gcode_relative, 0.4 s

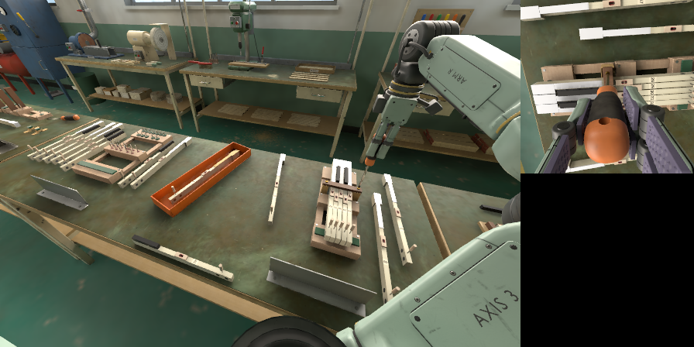R 777 -125 241, 0 0 -100, -100 6 0, 32. Base. Camera 235 29 539, 71 26 -66, 34 -94 0

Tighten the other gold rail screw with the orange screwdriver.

G91 G1 X0.6 Y0.1 Z6.8 A-0.1 B-0.3 C-24.5 S21.4
